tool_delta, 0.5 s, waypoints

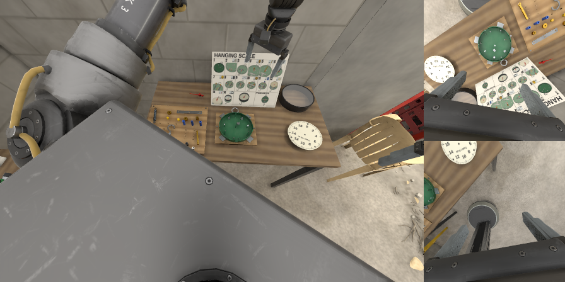R 458 317 74, 0 100 0, 83 0 -56, 110. L 184 347 496, -3 100 1, -71 -3 71, 110. Base. Head 34 63. Camera 725, 0 89 45, 100 0 0

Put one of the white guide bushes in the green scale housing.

R499500500500500500500 L542569581493505571500 B500500500 E500500
